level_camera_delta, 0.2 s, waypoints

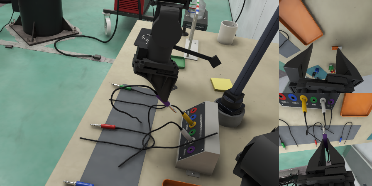R 100 404 525, -13 97 -21, 9 -20 -98, 12. L 200 453 188, 0 100 -2, 60 -1 -80, 75. Camera 582, 6 61 79, 100 -9 0

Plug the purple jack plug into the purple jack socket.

R523516477496504504490 L500500500
